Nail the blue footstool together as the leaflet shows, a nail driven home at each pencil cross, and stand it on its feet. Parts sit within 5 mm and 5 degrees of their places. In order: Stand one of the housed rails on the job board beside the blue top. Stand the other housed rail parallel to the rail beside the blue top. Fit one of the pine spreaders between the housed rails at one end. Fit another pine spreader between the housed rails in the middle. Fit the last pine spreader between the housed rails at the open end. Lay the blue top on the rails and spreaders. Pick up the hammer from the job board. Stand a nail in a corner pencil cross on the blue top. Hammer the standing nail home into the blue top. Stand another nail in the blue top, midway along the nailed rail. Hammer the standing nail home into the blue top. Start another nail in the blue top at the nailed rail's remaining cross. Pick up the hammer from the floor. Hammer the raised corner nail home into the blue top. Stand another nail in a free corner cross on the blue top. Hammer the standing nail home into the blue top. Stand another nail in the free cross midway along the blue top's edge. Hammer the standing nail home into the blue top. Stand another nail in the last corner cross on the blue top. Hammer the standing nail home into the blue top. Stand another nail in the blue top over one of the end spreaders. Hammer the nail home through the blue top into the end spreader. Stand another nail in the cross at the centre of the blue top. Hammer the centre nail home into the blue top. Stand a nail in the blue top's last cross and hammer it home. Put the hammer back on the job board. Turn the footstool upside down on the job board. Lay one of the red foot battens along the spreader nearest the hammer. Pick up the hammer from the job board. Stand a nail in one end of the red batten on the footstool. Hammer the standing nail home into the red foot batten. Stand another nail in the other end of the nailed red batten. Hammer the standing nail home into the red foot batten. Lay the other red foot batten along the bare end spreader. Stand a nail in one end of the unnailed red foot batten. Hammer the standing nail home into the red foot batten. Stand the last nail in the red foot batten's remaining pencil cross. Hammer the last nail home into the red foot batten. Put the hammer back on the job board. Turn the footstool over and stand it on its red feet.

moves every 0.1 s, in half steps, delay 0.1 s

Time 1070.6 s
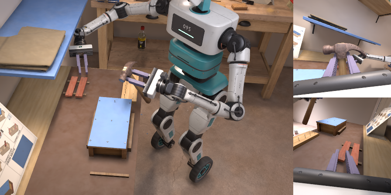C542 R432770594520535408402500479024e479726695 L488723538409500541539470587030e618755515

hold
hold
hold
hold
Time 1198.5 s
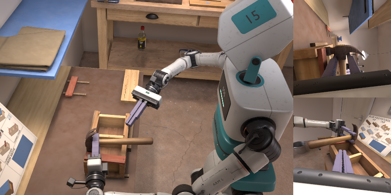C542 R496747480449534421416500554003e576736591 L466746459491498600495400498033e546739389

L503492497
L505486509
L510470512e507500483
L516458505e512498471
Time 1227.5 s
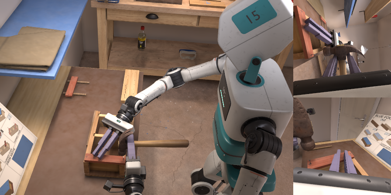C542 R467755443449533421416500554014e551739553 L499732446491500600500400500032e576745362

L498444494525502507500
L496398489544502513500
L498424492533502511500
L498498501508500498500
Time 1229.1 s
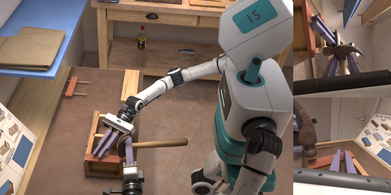C542 R466755443449533421416500554014e551739553 L498722445492481598503402481032e575749366

L493632517474500464500
L485732526455498439500
L497548503492500488500e505500496
L509358481526500542500e494500502
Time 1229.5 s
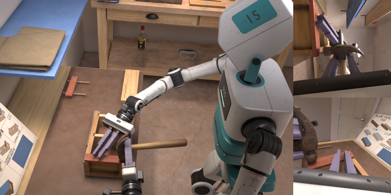C542 R467755443449533421416500554014e551739553 L497740448490496599485401494033e577749365

L506330479537500543500e490504509
L508440493511500513500
L492632515475500466500
L485730526455500439500e506496492
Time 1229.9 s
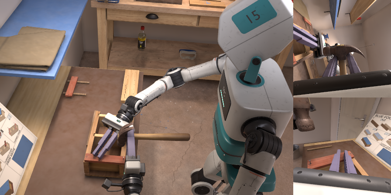C542 R467755443449533421416500554014e551739553 L498723446492484598501401484032e576749365

L497546503494500487500e503500497
L510358480528498542500e497502503
L509330481537500545500
L506440494509502514500
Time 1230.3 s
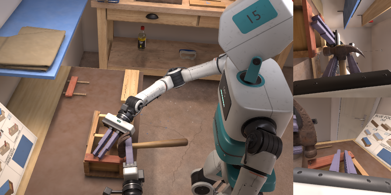C542 R466755443449533421416500554014e551739553 L498722445492481598502402481032e575749366

L492632515474500464500
L484730524455500439500
L497548505492500488500e505500496
L509356482526498542500e496500501
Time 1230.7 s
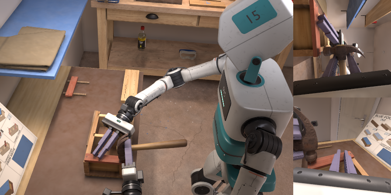C542 R467755443449533421416499554014e551739553 L497740448490496599484401494032e577749365

L508330479535500544500e492504509
L508442491511502513500e494498502
L493632517476500466500e510498493
L485730526456500441500e508496491
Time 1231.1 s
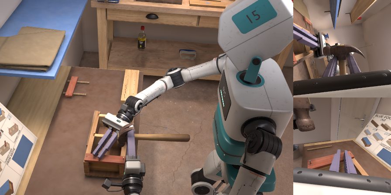C542 R467755443449533421416500554014e551739553 L498724446492484598500401484032e576748365

L497548503492500488500e504500499
L509358481525498540500e497502505
L506330479535500544500e492506509
L506440494509500514500
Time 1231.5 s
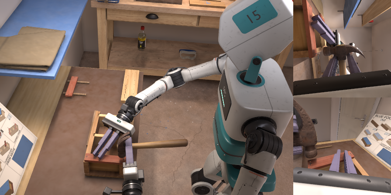C542 R466755443449533421416500554014e551739553 L498722445492481598502402482032e575749365

L493632517476500464500
L487730525455500439500e508496493
L497548503492500488500e503498497
L509358481526498542500e497502503
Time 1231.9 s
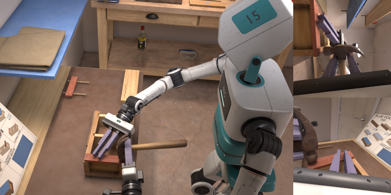C542 R467755443449533421416499554014e551739553 L497740448490496599484401495032e577748364

L506330479537500545500e491506511
L508440491511502515500
L492632515474500464500
L485732526453500439500
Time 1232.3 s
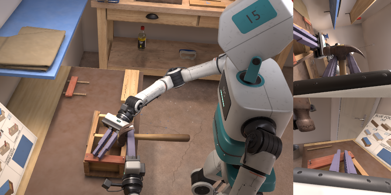C542 R467755443449533421416500554014e551739553 L498723446492483598501401483032e576748365

L497548505492500488500e505500496
L511364482523498539500e499498496
L510380484513500536500e498488488
L512506498473500508500e500470473
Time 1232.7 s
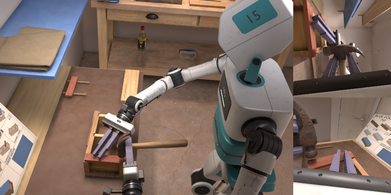C542 R466755443449533421416500554014e551739553 L498724446491485598501401485032e576747363

L506554505473498496500e506480479
L498522501e502492493
hold
hold
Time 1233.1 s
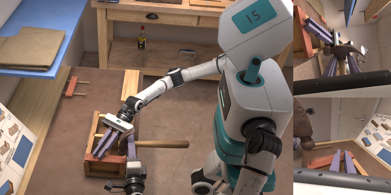C542 R467755443449533421416500554014e551739553 L499732446490500600500400500032e577745361

L499446498525504505500
L499404492547504510500
L498430492534502508500
L498502501508500498500
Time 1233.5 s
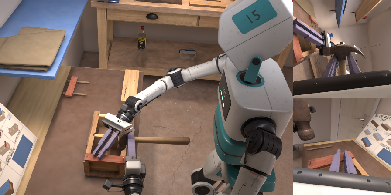C542 R467755443449533421416500554014e551739553 L499719445493479598504402480032e576749366

L489642518473500462500e509496489
L486732528453500437500e506492486
L497548503492500488500e503498495
L509358481525498540500e495502506
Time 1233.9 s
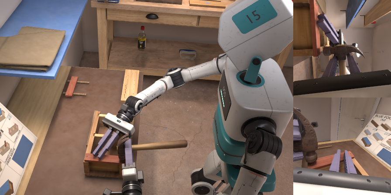C542 R467755443449533421416499554014e551739553 L497740448490494599484402493033e577749365

L508332479535500544500e491506511
L508444493509502514500e494498502
L493634517476500464500e510498491
L483730526455500439500e508496491
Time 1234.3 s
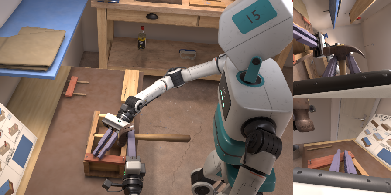C542 R467755443449533421416500554014e551739553 L498724446492482598500402482032e576749365

L497548503492500488500e504502499
L509358481526498542500e497504505
L508332479537500543500e491506511
L508442493511502513500
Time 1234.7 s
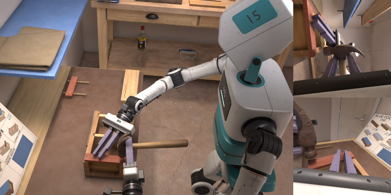C542 R466755443449533421416500554014e551739553 L498722446492480598502402480032e575749366

L493634517474500464500
L483730526453500439500e507494489
L497548503492500488500e503498497
L510358480528498542500e497504505
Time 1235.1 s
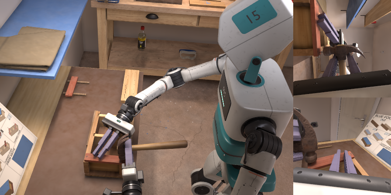C542 R467755443449533421416500554014e551739553 L497740448491495599484402494033e577748365

L507330477537500543500
L508442491509502514500
L493632517472500465500
L485730526453498439500e507494489
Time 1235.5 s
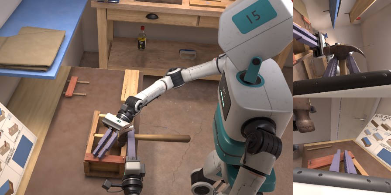C542 R467755443449533421416500554014e551739553 L498724446493483598500402483031e576749365

L497548505494500487500e503498497
L508358479528498542500e495500504
L505330475535500544500e490506509
L506442494509502514500e494498502
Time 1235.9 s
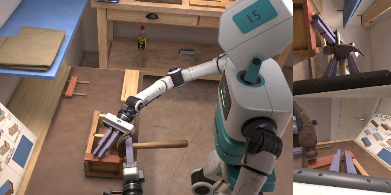C542 R466755443449533421416500554014e551739553 L498723446492480598501402480031e575749365

L493632517474500464500e510498493
L485730526455498439500e508496491
L497548503494500487500e506502498
L509358481526498542500e495502506
